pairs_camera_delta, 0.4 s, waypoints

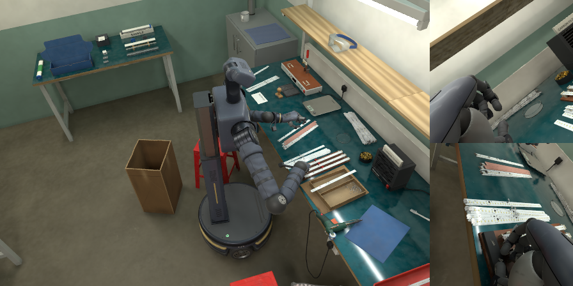R 483 184 1933, 12 67 73, 35 -72 60, 4, tips 17 33 106, 18 61 108, 6 44 74, -10 40 66, -21 39 60. L 534 -107 2046, 77 48 43, -64 52 56, 8, tips 17 -31 107, 18 -63 108, 7 -44 74, -10 -40 66, -21 -39 59. Base. Camera 2293, -10 -71 -70

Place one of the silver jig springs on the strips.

R: grip=-4 thumb thumb_x=+0 thumb_y=+4 thumb_z=+0 index index_x=+1 index_y=-8 index_z=+0 middle middle_x=+0 middle_y=+0 middle_z=+0 ring ring_x=+0 ring_y=+0 ring_z=+0 little little_x=+0 little_y=+0 little_z=+0 | L: position x=+0 y=+0 z=+0 grip=+1 thumb thumb_x=+0 thumb_y=+1 thumb_z=+0 index index_x=+0 index_y=+0 index_z=+0 middle middle_x=+0 middle_y=+0 middle_z=+0 ring ring_x=+0 ring_y=+0 ring_z=-1 little little_x=+0 little_y=+0 little_z=+0 | base forward=+0 left=+0 turn_left=+0.0
